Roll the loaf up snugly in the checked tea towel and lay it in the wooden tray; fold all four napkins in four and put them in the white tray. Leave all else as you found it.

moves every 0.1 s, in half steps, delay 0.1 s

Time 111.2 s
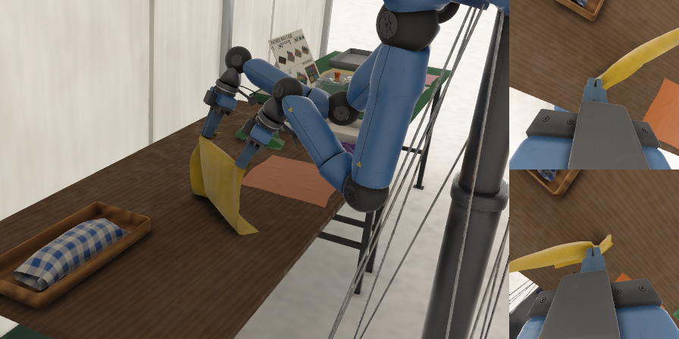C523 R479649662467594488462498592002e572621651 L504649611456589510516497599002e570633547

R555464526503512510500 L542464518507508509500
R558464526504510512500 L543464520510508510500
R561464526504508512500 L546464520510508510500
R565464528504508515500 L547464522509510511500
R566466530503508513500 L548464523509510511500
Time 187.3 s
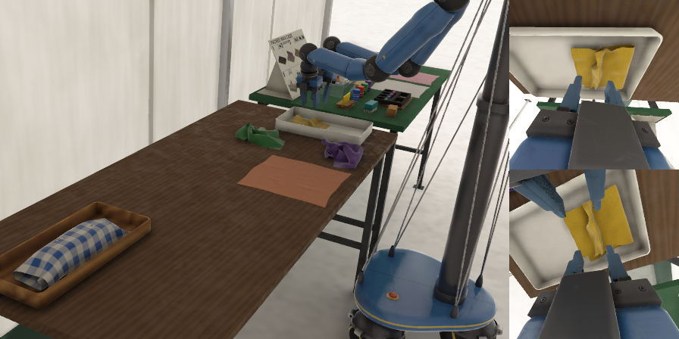C523 R580679861485597479418500558045e663630845 L570679842515597521418500557045e617619772

R498502501 L498504501
R488518507500492500500 L488518507500494500500
R475536514500486500500 L477536513500486500500
R469544519500484500500 L472544516500484500500
R469544519500484500503 L471544518500484500503
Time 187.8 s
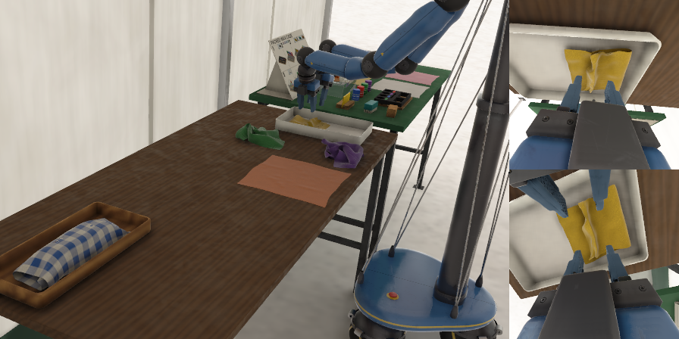C523 R576686863487597478414500550045e658627847 L566686845513597522414500551045e613615776

R469542519500484500500 L471544518500482500500
R472542516500484500500 L474542515500484500500
R485540509 L486538508
R498534501501498502508 L499534498501498502507e467438533
R506526498 L505520494e482464519
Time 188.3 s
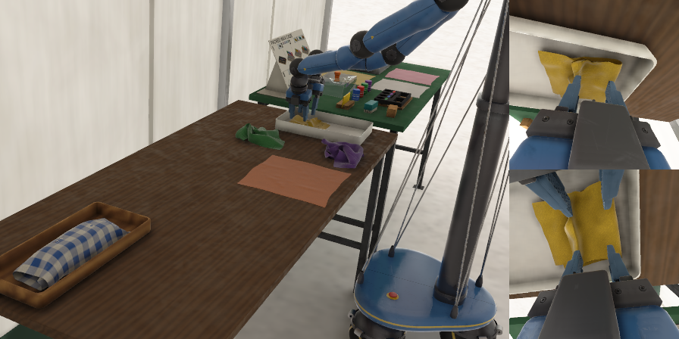C523 R570697867490597476409501541055e648620852 L561697848511597524409500541055e603598786

R508516497 Le493486508
R506506498 L502500499
hold
R500500500
hold
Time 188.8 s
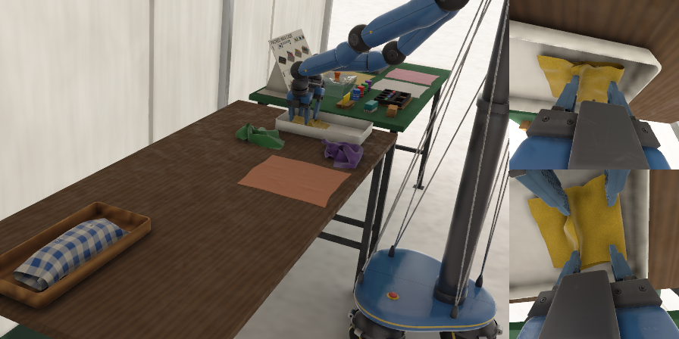C523 R571699866489597476409500541055e649621851 L561698848511597524409500541055e602597786

hold
R500498500 Le492482509
Le487472515
Le485474514
Le490482510
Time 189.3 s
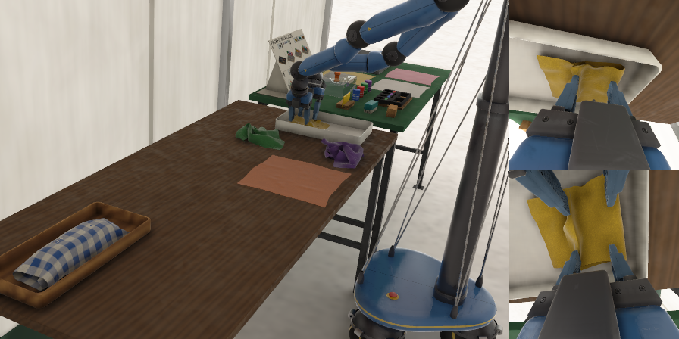C523 R571699866489597476409500541055e649622851 L561698848511597524409500541055e600592789

Le493492508
L498500501e498500501
Le500504500
hold
hold
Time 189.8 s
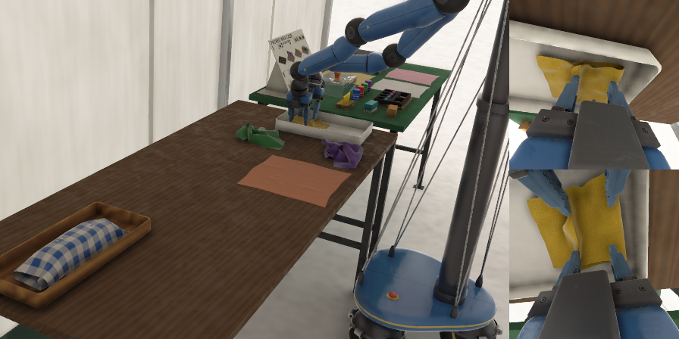C523 R571699866489597476409500541055e649623851 L561698848511597524409500541055e599591789

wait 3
L498500501
L498500504
Le518544484
L501498502e523550477
L504498499e523548477
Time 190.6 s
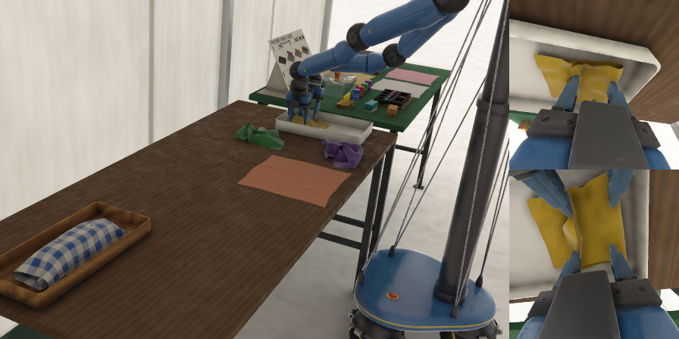C523 R571699866489597476409500541055e649623851 L561698848511597524409500541055e603600786

L506496498e521542478
L506494495
L505494494
L504496495
hold
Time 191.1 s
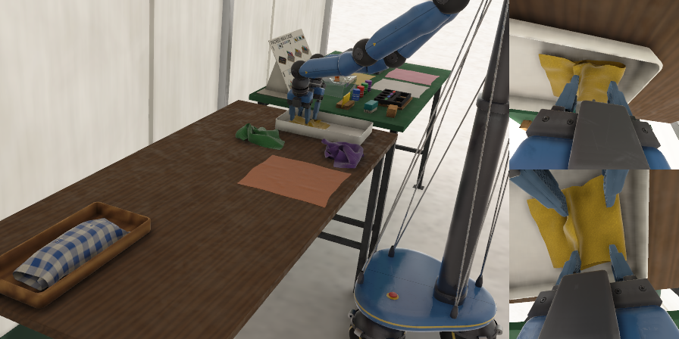C523 R571699866489597476409500541055e649623851 L562697847511597524409500541055e608609781

L502498499
hold
hold
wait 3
L500498500
hold
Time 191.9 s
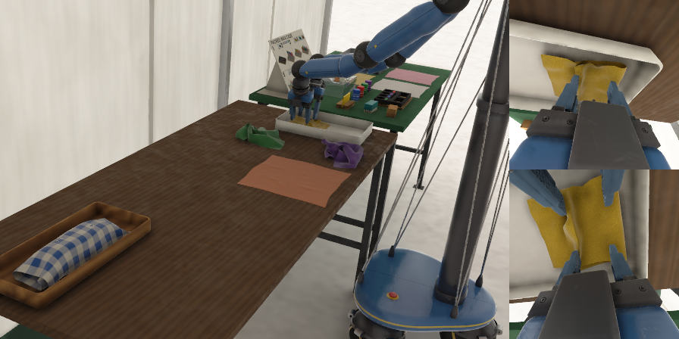C523 R571699866489597476409500541055e649623851 L562696847511597524409500541055e608610780

hold
L502498499
R500498500 Le505512496
Re502516499 L500498500e508524494
Re504526499 Le508536491
Re506534498 Le510544490
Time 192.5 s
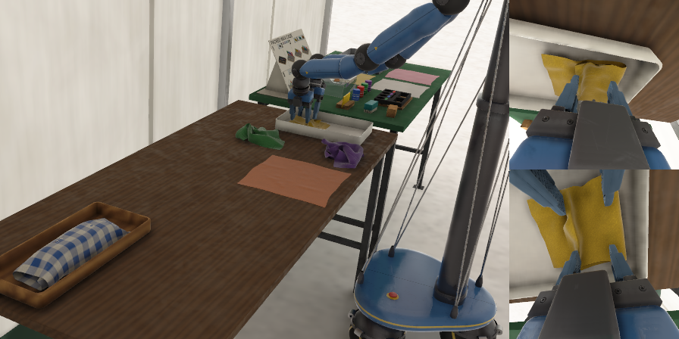C523 R571699866489597476409500541055e650626851 L562696847511597524409500541055e610615779

Re506538498 Le508546491
Re503536498 Le508544494
Re502530499 Le506536495
R500500500e500522500 L500500500e503526498
Re500512500 Le502514499
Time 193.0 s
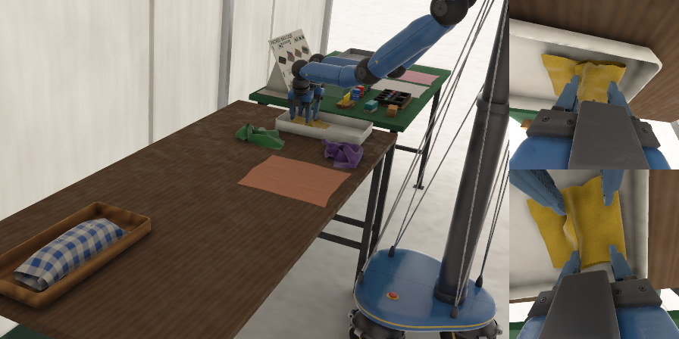C523 R571699866489597476409500541055e651635850 L562696847511597524409500541055e611625777

hold
hold
L500510500500498500500
R502500499500500500507 L498520501500498500507
R505506496 L502522499
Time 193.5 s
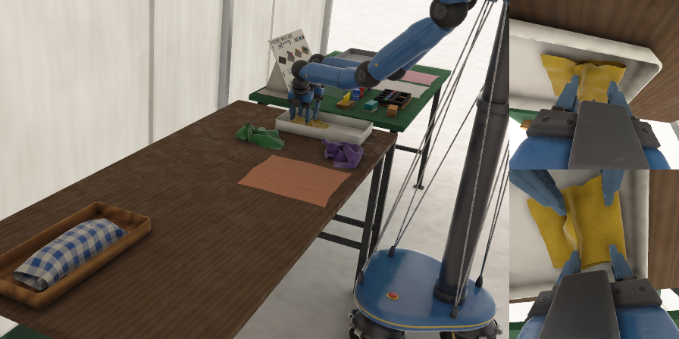C523 R571699866489597476409500541055e651636850 L562698847511597524409500541055e611625778

R506514495500498500509 L504520499500500500509
R508514497 L506516498
R504512499 L504512499500500500511
R502512499 L503512500
R502510499500500500508 L502510499500500500506
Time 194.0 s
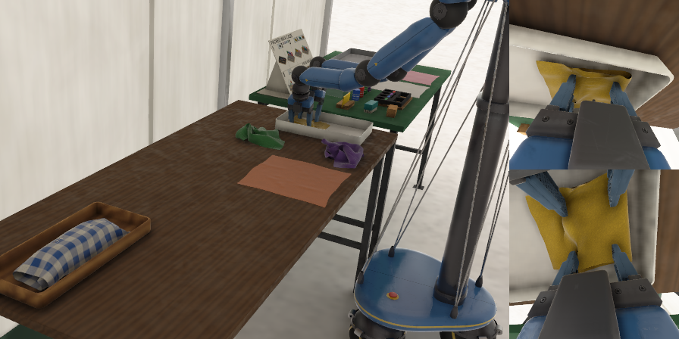C523 R573703866489597476409500540064e652637850 L563702847511597524409500541066e611625778

R504506499 L503508498
R508506497499500498506 L505506496500500500506
R508506497 L508506497
R508504497500500500506 L508506497498500501507
R510504497 L509506495
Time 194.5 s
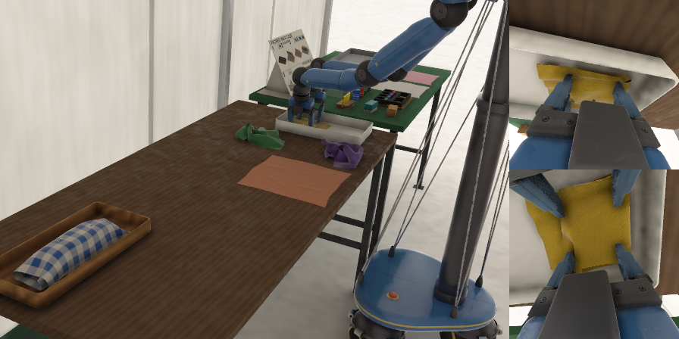C523 R574703865490597476409500540083e653637849 L564703847511597524409500541084e612626777

R508504497500500500506 L509506495500500500506
R508504497 L509506495
R508504497 L508506497
L506506498
hold
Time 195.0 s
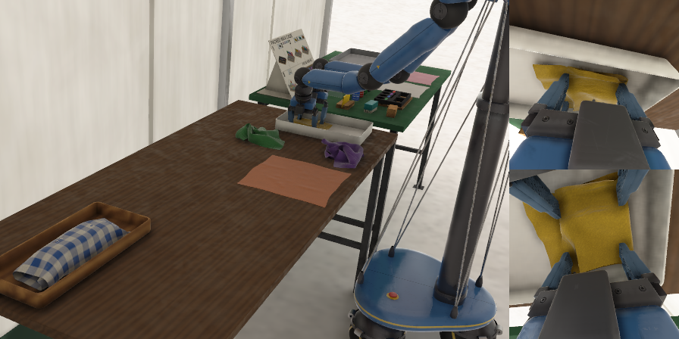C523 R575703864489597476409500540090e655639849 L566703846510597524409500541090e613628776

hold
R502490499 L503492498
R502474499 L502476499
R500454500 L500454500
R501440502502500499484 L502438499498500501490
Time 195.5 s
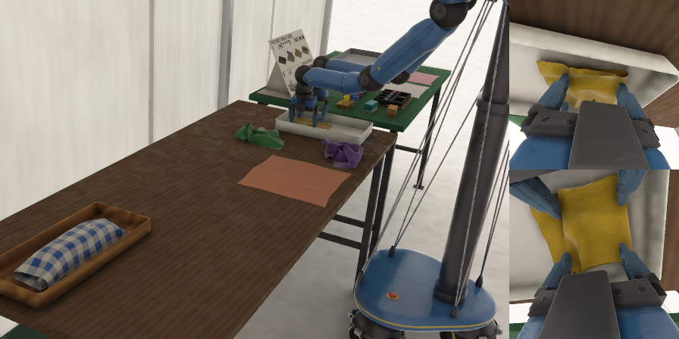C523 R576698864489597476409500540090e656639848 L566698846510597524409500541090e615629775

R508438504509500495500 L504438492491498505484
R515442506517498492468 L505444484482498506468
R527448509520498490500 L509448473479498509500
R539454515520498490460 L515452463479496509460
R551458516520496490474 L523458454479496509469
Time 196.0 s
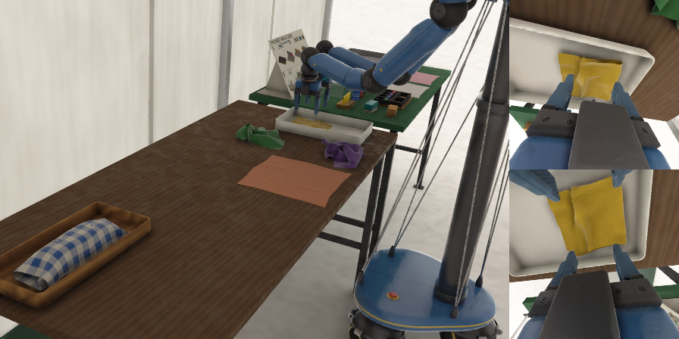C523 R581682867496599490408500539054e657640846 L568682840504599509408500538059e619632775

R553462517518496491500 L523464452481498508500
R536478510514498495500 L515478468488498504500
R512494503
hold
hold
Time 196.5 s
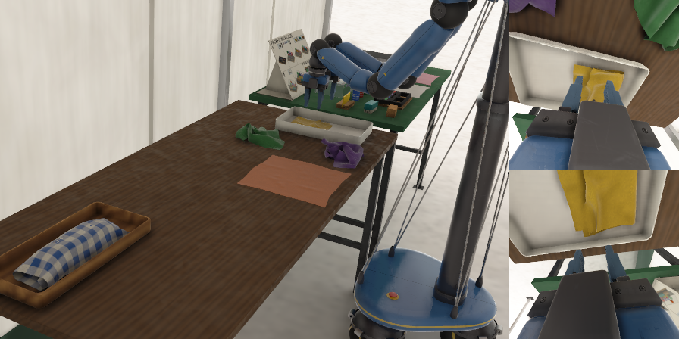C523 R589677869500600500407500538042e661642844 L572677833500600500407500537042e622634773

hold
hold
B499502500
B498507500
B497515500
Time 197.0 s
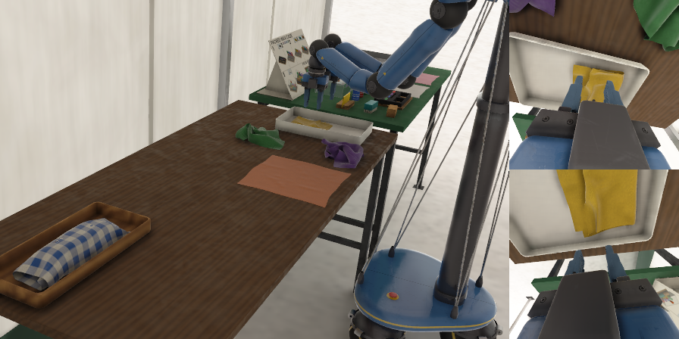C523 R589677868500600500407500538042e661642843 L571677832500600500407500537042e622634772

B496524500
B494531500
B493538500
R501498494500500500500 B492543500
R500498497 B491548500
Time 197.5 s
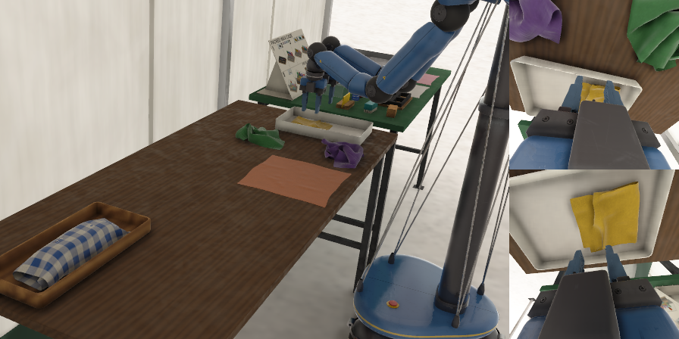C523 R585677850500600500407500538042e657642825 L567677814500600500407500537042e617634754

B491551500
B490555500
B490557500
B489558500
B490557500
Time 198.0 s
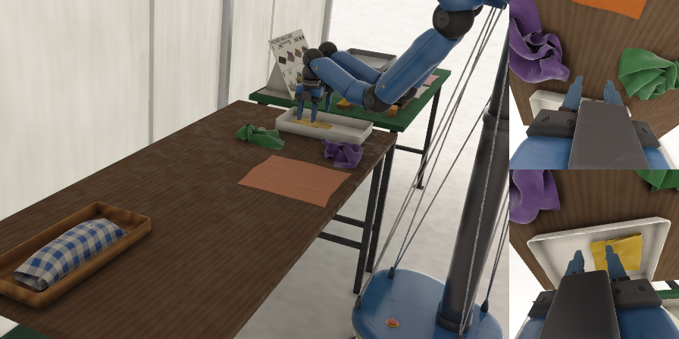C523 R578677820500600500407500538042e650642795 L560677784500600500407500537042e611634723

B490555500
B490553500
B491549500
B492545500
B493540500
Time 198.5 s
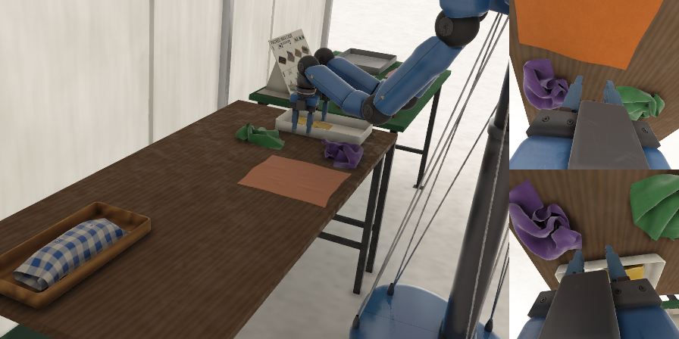C523 R571677791500600500407500538042e643642766 L554677755500600500407500537042e604634695

B494533500
B495526501
B496518501
B498511500
hold
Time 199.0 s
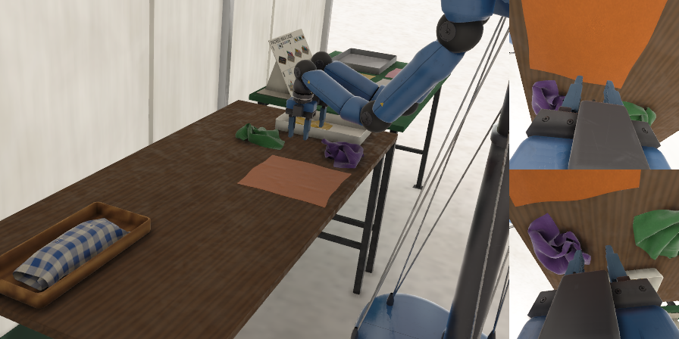C523 R568677777500600500407500538042e640642753 L551677741500600501407500537042e601634682

hold
hold
hold
hold
hold
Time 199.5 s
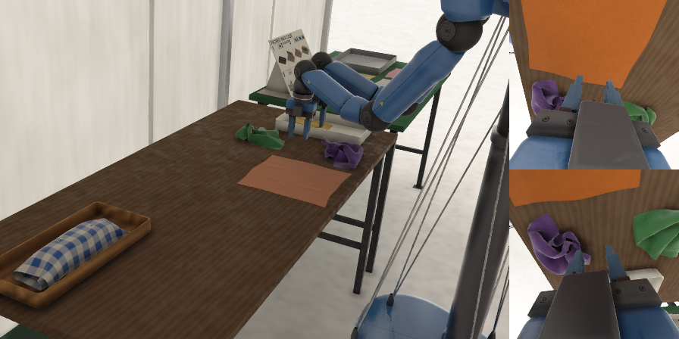C523 R568677778500600500407500538042e640642753 L551677742500600500407500537042e601634682

R500496497 L500496497
R500486500e500488500 L500486500e500488500
R501470502e500470500 L501472502e500470500
R501458502e500458500 L501458502e500458500
R502452499e498456501 L502452499e498456501
